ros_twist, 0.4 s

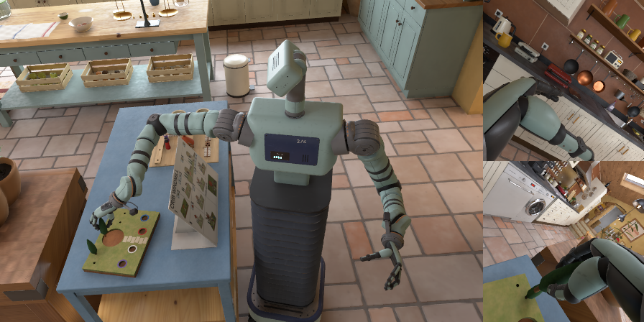R 356 -659 1053, 16 -25 -96, 54 -79 29, 21, tips 12 22 104, 18 55 105, 4 55 105. L 428 288 1144, 65 -76 -10, -76 -65 -2, 81, tips 13 10 103, 18 -89 104, 3 -89 105. Base. Camera 1043 86 2134, -70 -20 -68, -21 98 -6

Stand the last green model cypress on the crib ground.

right_twist: {linear: {x: 0.094, y: -0.084, z: -0.179}, angular: {x: 0.22, y: 0.15, z: 0.09}}
right_gripper: {position: 0.006}
right_thumb: {thumb_x: 0.004, thumb_y: 0.002, thumb_z: 0.001}
right_index: {index_x: 0.000, index_y: 0.000, index_z: 0.000}
right_middle: {middle_x: 0.000, middle_y: 0.000, middle_z: 0.000}
left_twist: {linear: {x: 0.000, y: 0.000, z: 0.000}, angular: {x: 0.00, y: 0.00, z: 0.00}}
left_gripper: {position: 0.081}
left_thumb: {thumb_x: 0.000, thumb_y: 0.000, thumb_z: 0.000}
left_index: {index_x: 0.000, index_y: 0.000, index_z: 0.000}
left_middle: {middle_x: 0.000, middle_y: 0.000, middle_z: 0.000}
cmd_vel: {linear: {x: 0.000, y: 0.000}, angular: {z: 0.000}}
